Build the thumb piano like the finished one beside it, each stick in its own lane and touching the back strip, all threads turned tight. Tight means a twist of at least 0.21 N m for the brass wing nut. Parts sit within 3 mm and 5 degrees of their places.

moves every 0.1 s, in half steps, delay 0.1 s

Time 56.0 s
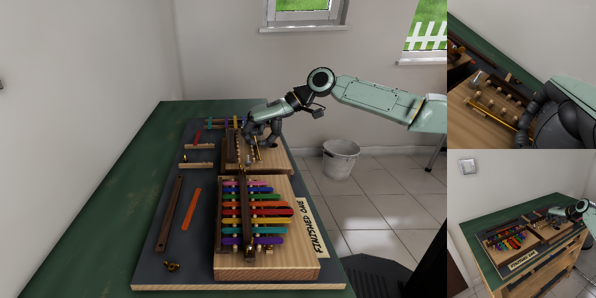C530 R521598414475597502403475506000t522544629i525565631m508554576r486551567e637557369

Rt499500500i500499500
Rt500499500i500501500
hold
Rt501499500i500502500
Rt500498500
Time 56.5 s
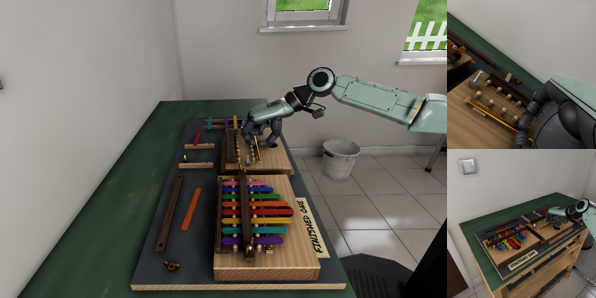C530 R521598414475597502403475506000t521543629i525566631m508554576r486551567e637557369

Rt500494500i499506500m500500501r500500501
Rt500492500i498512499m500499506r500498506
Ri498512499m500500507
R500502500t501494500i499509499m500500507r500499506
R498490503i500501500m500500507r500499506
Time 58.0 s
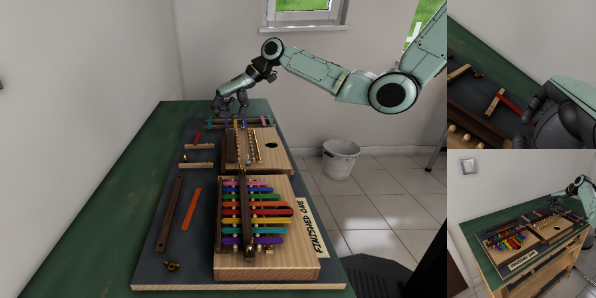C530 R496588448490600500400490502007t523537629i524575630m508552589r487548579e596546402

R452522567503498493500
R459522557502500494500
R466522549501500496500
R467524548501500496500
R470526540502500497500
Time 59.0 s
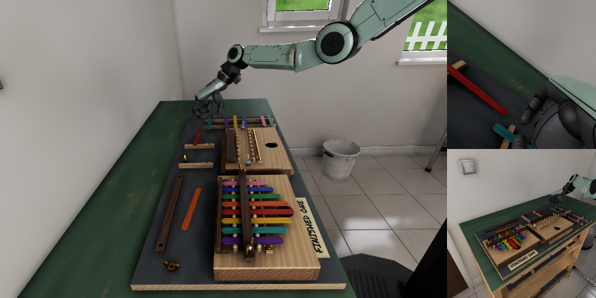C530 R481599471500600500400500500007t523538629i524575630m508552589r487548579e575525421

hold
hold
R498518499
R500532497
R500534497
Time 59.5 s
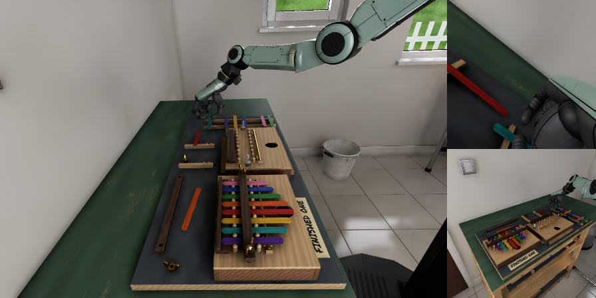C530 R480601471500600500400500500007t523538629i524575630m508552589r487548579e575525421

R498528499
R500516500
hold
Rt500500499i500498500
Rt500503498i501495498m500500497r500500497
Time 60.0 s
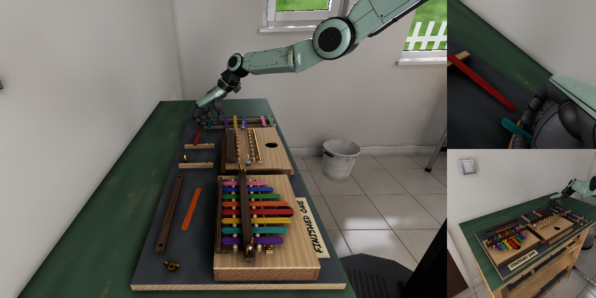C530 R480606471500600500400500500006t523538629i524575630m508552589r487548579e573523423

Rt500505497i501493497m500500496r500500496
Rt500504498i501495498m500500496
Rt500502500i500498500m500500496r500500497
Rt500500501i500500501m500500496r500500497
R500496500t500501501i500499501m500500496r500500497
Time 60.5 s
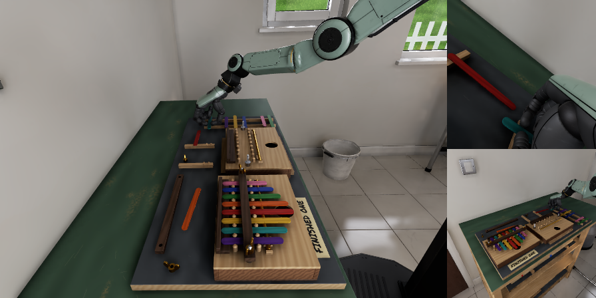C530 R481606471500600500400500500001t523541627i525570628m508552583r487548574e573523423

R500480497500498500500t500502500i500498501m500500496r500501497
R503458493500494500500r500501497
R513446477500486500500t500503499i500497499m500501498
R523442465500478500500r500501498
R533444449500468500500m500501499
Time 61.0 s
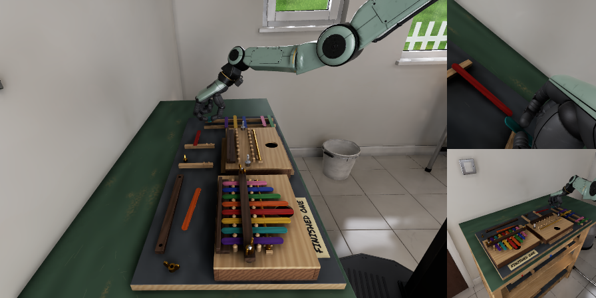C530 R482599468500600500400500495001t522541628i524569630m508553579r487549570e576527420

R543448430498456499500r500501499
R553460414498446499500i501496499
R557472410498442499500
R553482414497444498500
R546490424497450498500
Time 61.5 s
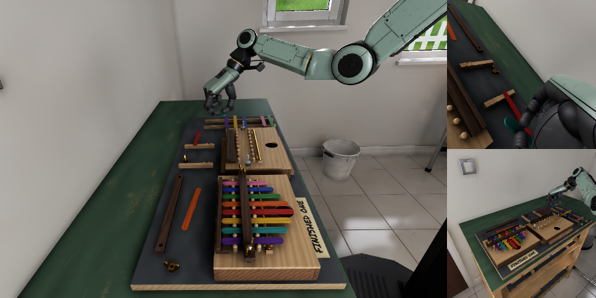C530 R494586449499600502411500454001t522541628i525569631m508553578r487551569e585537412

R538496440497460498500
R527500457497472498500
R516500474497484498500
R506500489498492499500
hold
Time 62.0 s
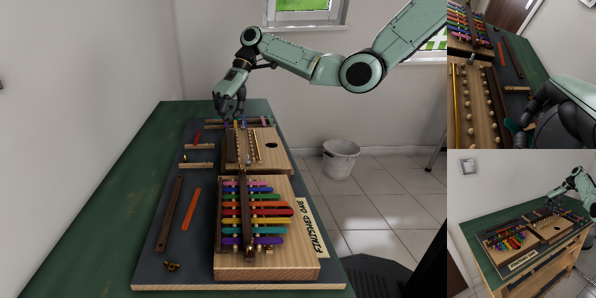C530 R503585434499600501431500428001t522541628i525569631m508553578r487551569e588541407

R500500500498500499500
hold
R500500500
Re501494498
R500502500e501484498
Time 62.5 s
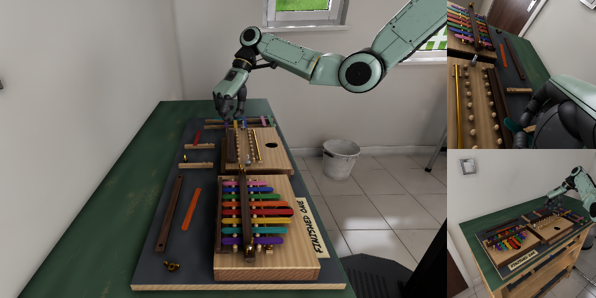C530 R504585434500600500431500427001t522541628i525569631m508553578r487551569e587540407

Re502476497
Re502470497
Re502468497
Re502466497
R500500500e502468497
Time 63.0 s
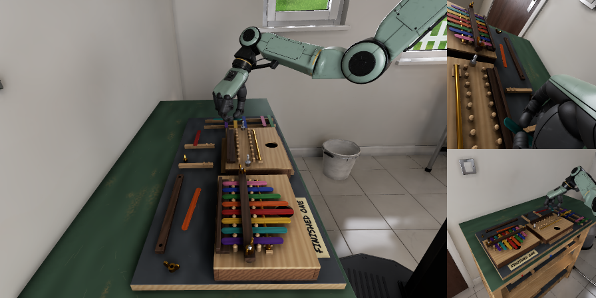C530 R504585434500600500431500427001t522541628i525569631m508553578r487551569e588532407

Re501470498
R500498500e501476498
Re501484498
hold
hold
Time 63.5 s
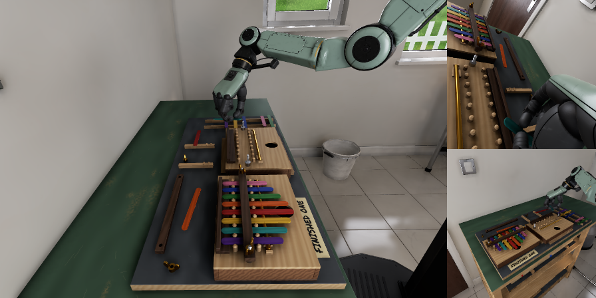C530 R504585434500600500431500427001t522541628i525569631m508553578r487551569e588526407

hold
hold
R511498483500490500500
R523498462500476500500
R535502441500464500500
R546504427500454500500
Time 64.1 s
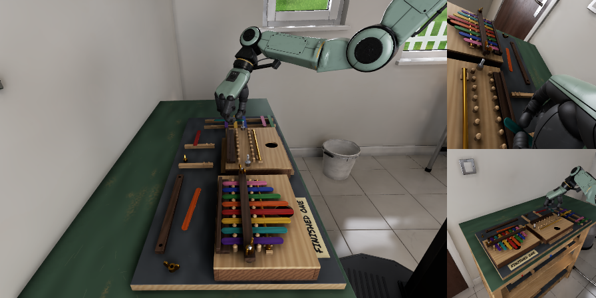C530 R507585429500600500441500420001t522541628i525569631m508553578r487551569e590528403

R553510414500446500500
R556514411498442499500
R552518416500446497500
R545522428500454497500
R531522448498468499500t501503500i500496498
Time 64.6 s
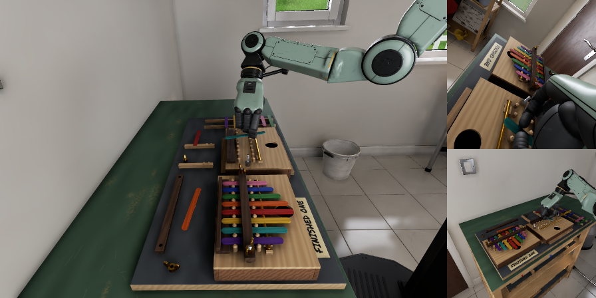C530 R520588408499600501482501402001t522541628i525569631m508553578r487551569e594533395

R519520469498480499500
R511512486498490499500
Rt501505498i501496498
hold
hold
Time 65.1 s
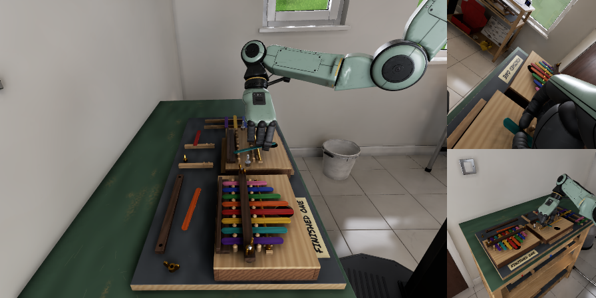C530 R525592400500600500500500400001t523540630i525568630m508553578r487551569e596534391

R498508499498506499500
R498516496498510499500
R500518497
R498514499
R496510499
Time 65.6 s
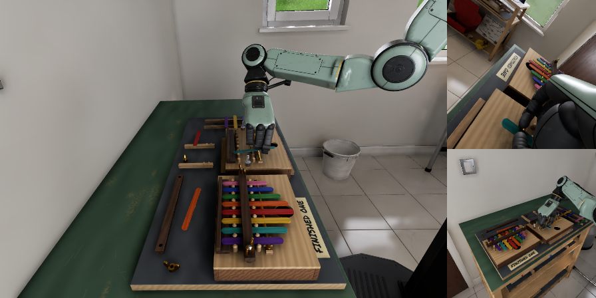C530 R525594400500600499495499400001t523540630i525568630m508553578r487551569e597534391

R494506501
R493504499
R493502499
R493500499
R494500501
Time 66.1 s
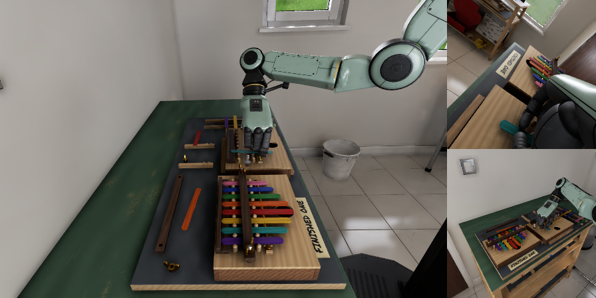C530 R523596400500600499495499400001t523540630i525568630m508553578r487551569e595534391

R497500500
hold
hold
R499498502500506500500
R499498502500512500500
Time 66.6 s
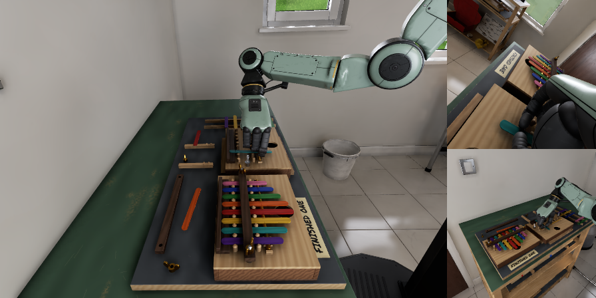C530 R523596400500600499495499400001t523540630i525568630m508553578r487551569e595534392

R497500500
hold
hold
hold
Rt500503499i500498499
Rt499500500i500499500
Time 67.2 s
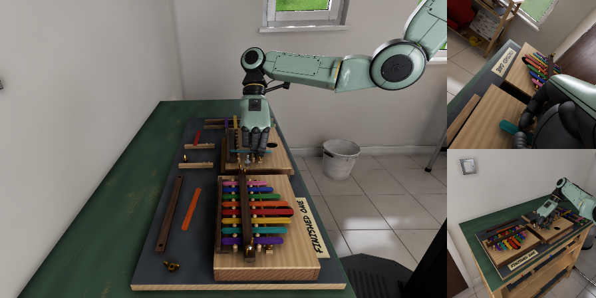C530 R522596400500600499490499400001t523540630i525568630m508553578r487551569e596534391

Rt500499500i500501500
R498500499
Rt500497499i499505500m500499504r500499504
R500500500t499497499i499506500m500500507r500499506
Ri499505500m500500507r500498507
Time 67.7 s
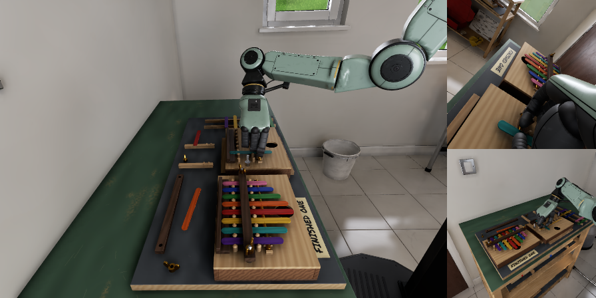C530 R522596400500600499490499400005t523538629i524572630m508553582r487550572e596534391

Rt500499500m500500507r500499506
R500486503500502500500i500501500m500500503r500499504
R498462509500506500500m500500503r500500503
R490446528500516500500
R481440556500534500500
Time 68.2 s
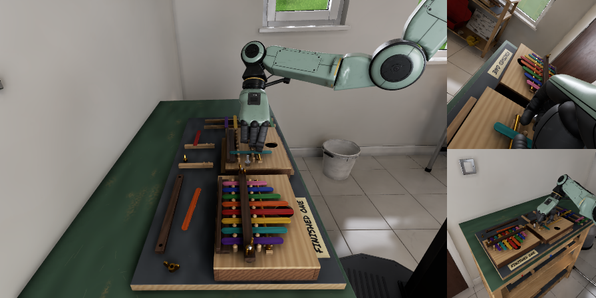C530 R522591401500600500487500401008t523537629i524575630m508553588r487548579e596534392

R472450583500550500500m500500501
R466472601500558500500
R465494608500562500500
R464508609500564500500
R464516609503564500500
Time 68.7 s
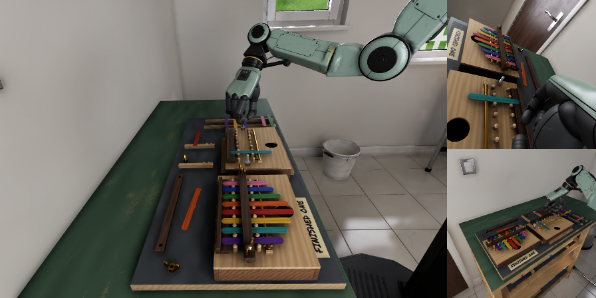C530 R512583429500600499435499424008t523537629i524575630m508553589r487549580e594530403

R463524606503564500500
R462532608502564501500
R464538609502564501500
R466540603504562501500
R469542593504556501500
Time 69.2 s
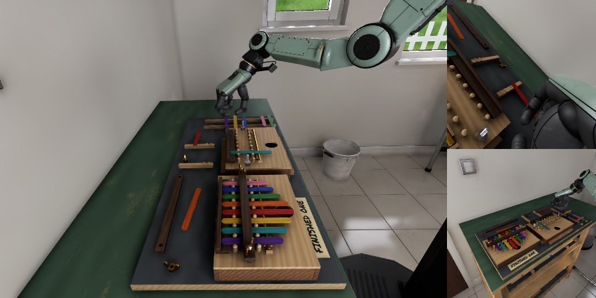C530 R502591459501600498403500475008t523537629i524575630m508553589r487549580e590525413

R475540572504544501500
R484536549504528501500
R491526524503516502500
R497512507
hold
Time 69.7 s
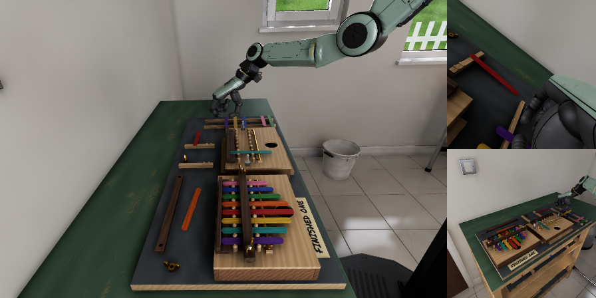C530 R498599471500600499400500500008t523537629i524575630m508553589r487549580e587520418

hold
hold
hold
R498518499501502498500
R498532499
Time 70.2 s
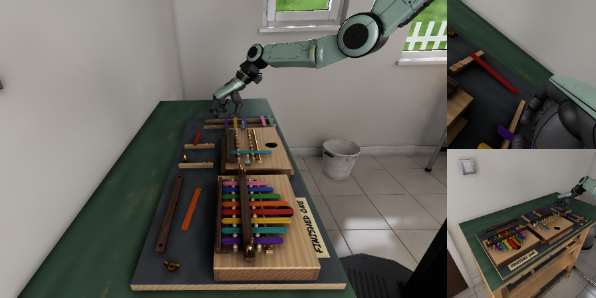C530 R498600471500600500400500500008t523537629i524575630m508553589r487549580e587520417

R498534499
R497528500
R499516502
hold
Rt499501500
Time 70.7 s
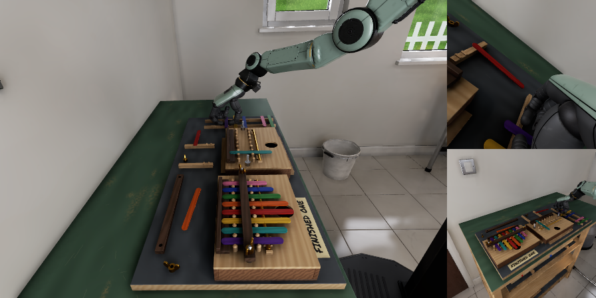C530 R497606471500600500400500500007t523537629i524575630m508553589r487549580e584518419

hold
Ri500499501
Rt500504500i500496501
hold
Rt500504500i500496501
Rt500503500i500495500
Rt500503500
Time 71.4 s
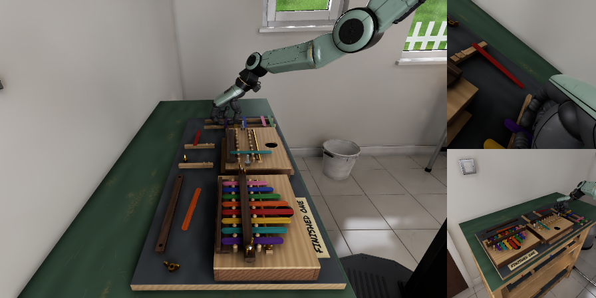C530 R497606471500600500400500500001t522542629i524570630m508553589r487549580e584518419

Rt500499499i500499499
Rt501502498i501498499m500500498r500500498
R501500498i501497498m500499496r500500496
R502480494500498500500t500504498
R504456488500494500500i500497499m500500496r500500496
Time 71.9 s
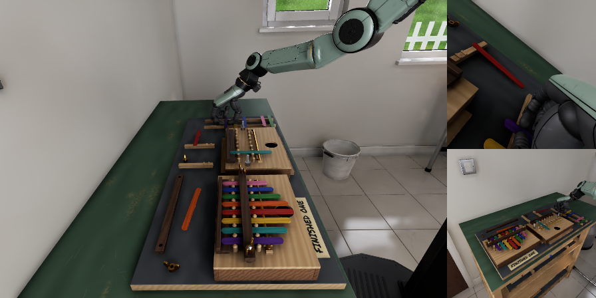C530 R497606471500600500400500500001t522541629i525569630m508553587r487549578e585518419

R510440472500484500500m500500496r500500497
R515436456500474500500m500500496r500500497
R520442434500462500500t501504499m500500496r500501497
R527450412498448499500
R532464400498440499500m500501497r500501498
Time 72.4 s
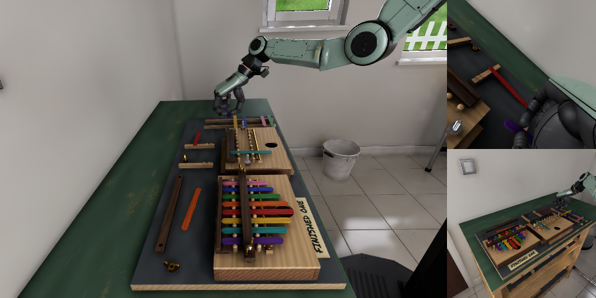C530 R501591461499600501402500481000t522541629i524569631m508552581r487549572e591526412

R533474395498438499500
R534484397498438499500r500501498
R534492397497438498500
R534500397497438498500
R533504395497438498500
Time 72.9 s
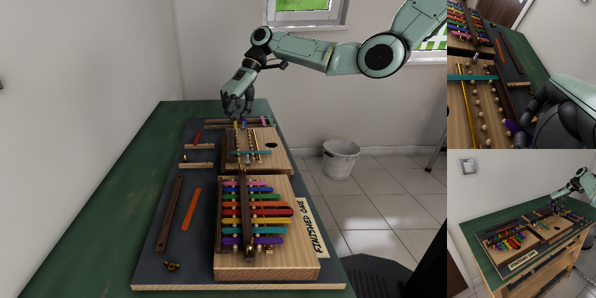C530 R510585433499600502428501431001t522542629i524569631m508553578r487551569e595531403

R533508395497438498500
R534512394498438499500
R532516400498442499500
R527520412498448499500
R521522432497460498500
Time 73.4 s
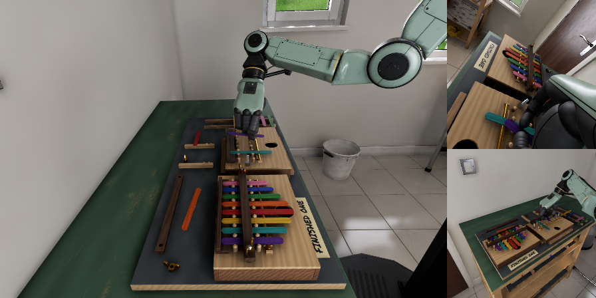C530 R520588403499600501482501402001t522542629i524569631m508553578r487551569e596534391

R515522456497472498500
R509516476497486500500
hold
R500502497500498500500
R500500500
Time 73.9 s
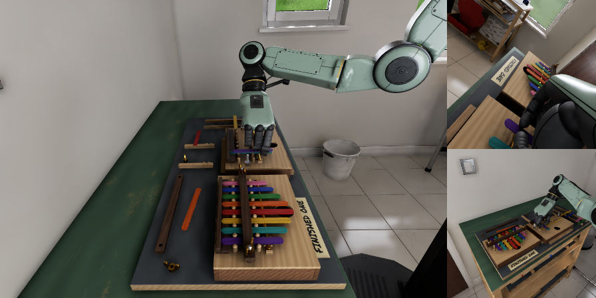C530 R523592394499600500499500400001t522542629i524569631m508553578r487551569e596535389

R500500500
R500504500
R500512500498500499500
R499516502
R499514502
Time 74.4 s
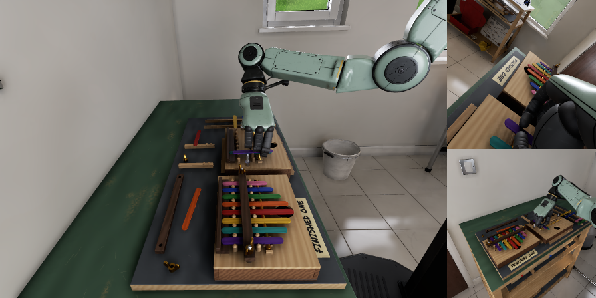C530 R523594394500600500500500400001t522542629i524569631m508553578r487551569e596534389

R497512500
R494508501
R493504499
R493502499
R493500499
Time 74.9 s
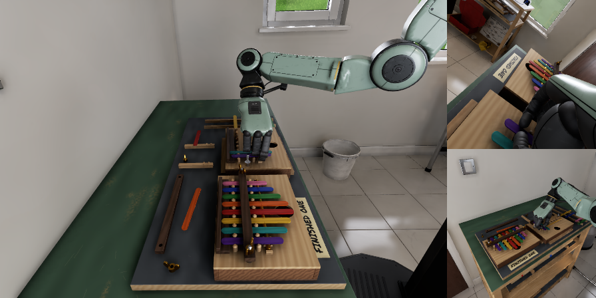C530 R522596394500600500500500400001t522542629i524569631m508553578r487551569e594534390

R493500499
hold
hold
Ri501496499
Rt500502499i500498499
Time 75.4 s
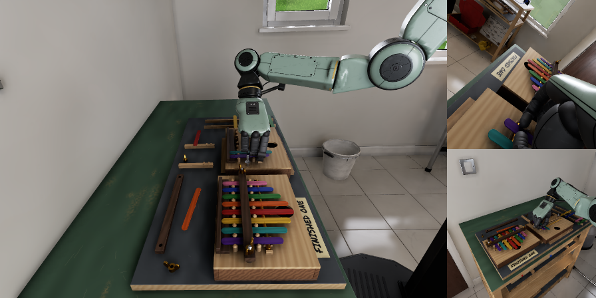C530 R521596394500600500500500400001t523542629i524569631m508553578r487551569e593533390

Rt500499500i500500499
Ri500501500
Rt500499500i500502500
Rt500498500i500504500m500500502r500499502
Rt500496500i499505500m500499506r500498506
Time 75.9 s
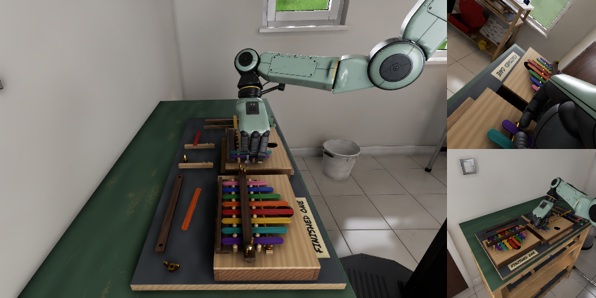C530 R521596394500600500500500400002t523541629i524571631m508553578r487551569e593533390

Rt500497500m500499508r500498507
Rm500500507r500499507
Rm500500505r500500505
hold
R499486504500502500500m499500502
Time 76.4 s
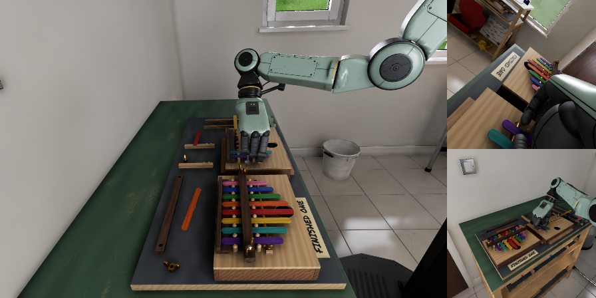C530 R521596394500600500500500400007t522537629i524575631m508552588r487548579e593533390

R498464509500504500500
R496446525500516500500
R492440552500532500500
R487450577500544500500
R483470594500554500500
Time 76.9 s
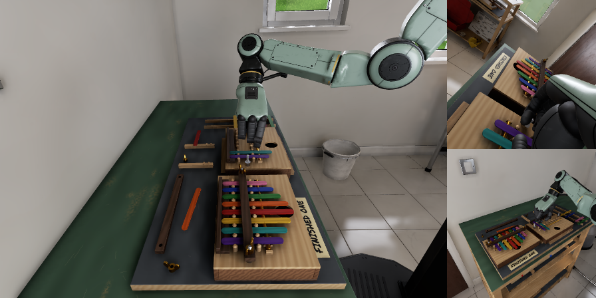C530 R519584402500600500482500402007t522537629i524575631m508552589r487549579e595533394

R483488602500558500500
R483500602500560500500
R483510602500560500500
R483516602502560501500
R483522602503560500500
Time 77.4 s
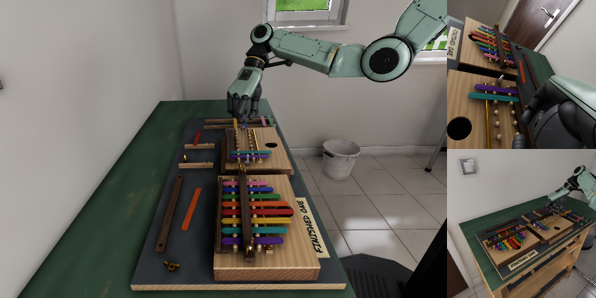C530 R515583427500600499437499422007t522537629i524575631m508552589r487549579e596532401

R483526604503560500500
R483532604502560501500
R483536602503560502500
R483538594504556501500
R485540583503550500500
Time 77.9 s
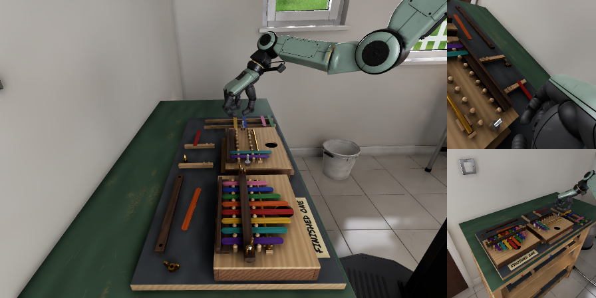C530 R510591458500600499403500474007t522537629i524575631m508552589r487549579e596528410

R489536565503538500500
R493532541504524501500
R497520520504512501500
R499510504
R498502499
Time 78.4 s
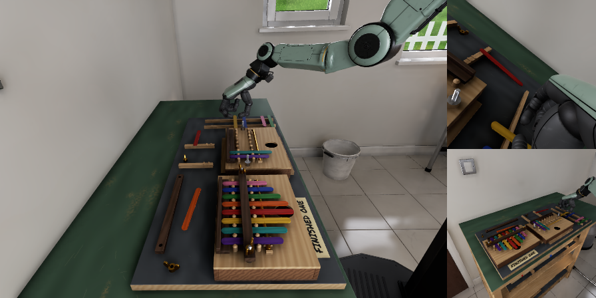C530 R507599471500600499400500500007t522537629i524575631m508552589r487549579e594526414

hold
hold
hold
R498518499
R497532498500502500500
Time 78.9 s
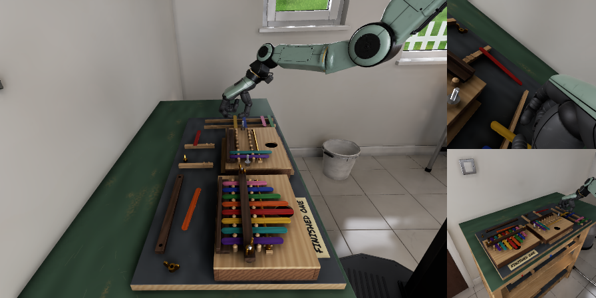C530 R507599471500600500400500500007t522537629i524575631m508552589r487549579e594526414

R497534498
R498528499
R500516500
hold
hold
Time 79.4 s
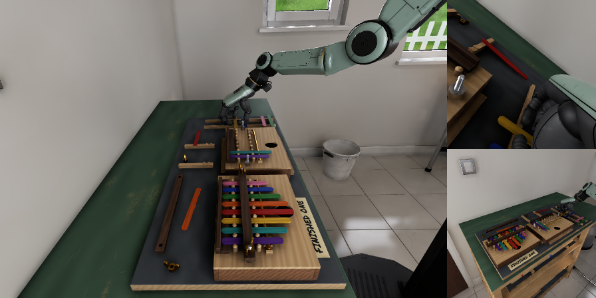C530 R507606471500600500400500501007t523537629i524575630m508552589r487549579e593525415

Rt500501500i500499501
Rt500504500i501496501
hold
Rt499504499i500495500
Rt500503500i500495500
Rt500503500i500495500
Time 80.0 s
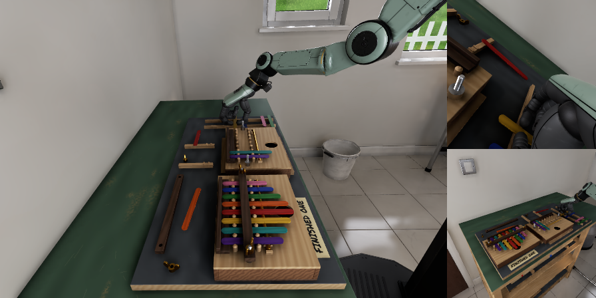C530 R507606471500600500400500501001t522541629i525571630m507552589r487549579e593525415

Rt500499500i500499500
Rt500502498i500498499m500500498r500500498
R503500500i501498498m501500496r500500496
R504480495500496500500t501504498i501496499
R503458490500492500500m500500496r500500497
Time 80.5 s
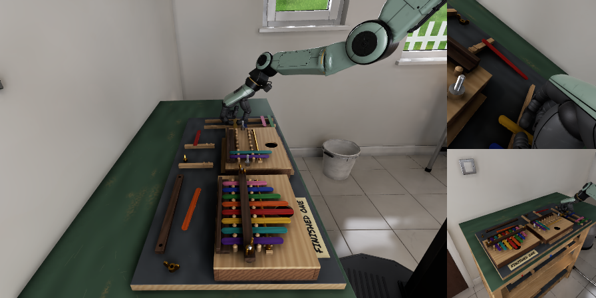C530 R507606471500600500400500500001t522541629i525569630m508552586r487549576e593525414

R508438471500480500500m500500496r500500497
R514432450500466500500m500500496r500500497
R521440432500452500500m500500496r500501497
R524456419498444499500
R523470416498442499500m500501497r500501498
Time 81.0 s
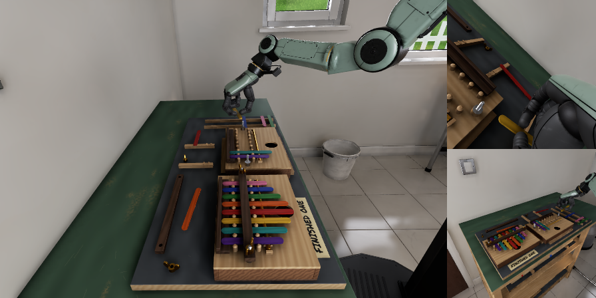C530 R511590458499600501405500470000t522541629i525569631m508552580r487549572e597530408

R525480415497440498500
R525488415497440498500r500501498
R525494415497440498500
R526498413498440499500
R525502415498440499500
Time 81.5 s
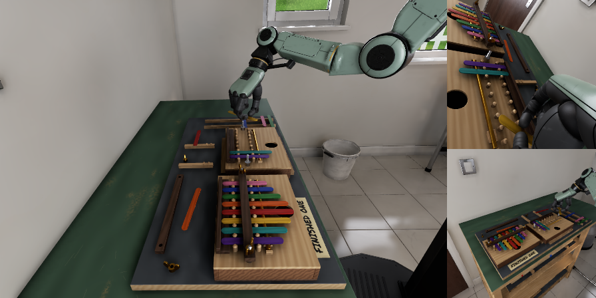C530 R517585437500600501431500428001t522541629i525569631m508553578r487551569e597531404

R525508415497440498500
R525512415497440498500
R524518419498444499500
R520520427498450499500
R515520446498464499500
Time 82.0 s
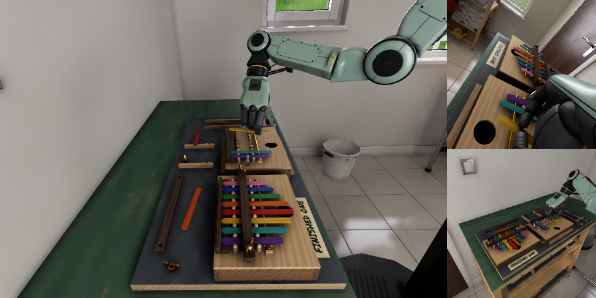C530 R524588414500600501480501402001t522541629i525569631m508553578r487551569e596533397

R511520468498478499500
R504514485498488499500
hold
hold
hold
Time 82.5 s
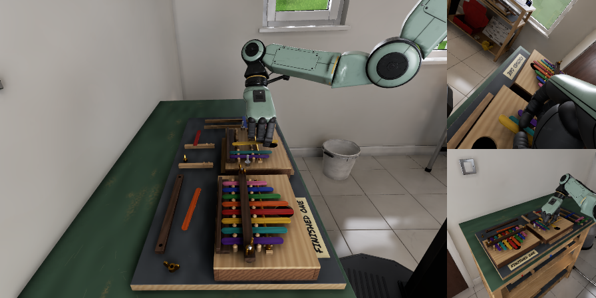C530 R526592406500600500500500400001t522541629i525569631m508553578r487551569e595533394

R500506500
R500514500499502502500
R500516500
R500514500
R497510500
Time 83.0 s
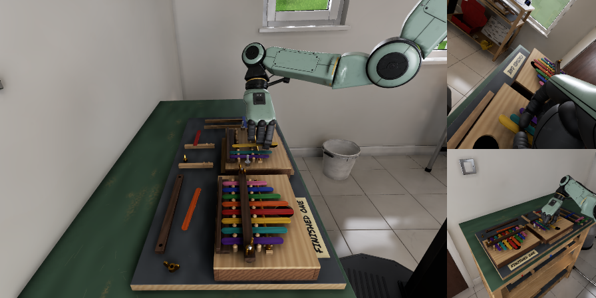C530 R526595406500600500499500400001t522541629i525569631m508553578r487551569e595533394

R493506499
R493504499
R493502499
R493500499
R493500499
